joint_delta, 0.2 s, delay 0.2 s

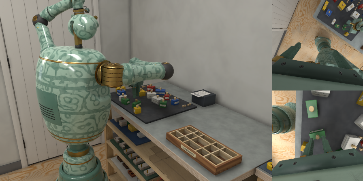R joints 91 23 -93 101 117 -105 16, 447 -61 94, 0 -1 -100, 99 10 0, 28. L joints 168 51 -106 110 -93 141 -172, 287 240 485, 10 0 -100, 0 -100 0, 110. Torso joints 336. Base. Camera -712 -1022 680, 72 60 -34, 64 -77 -1

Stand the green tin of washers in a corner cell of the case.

R479506498502472515495500 B500500500
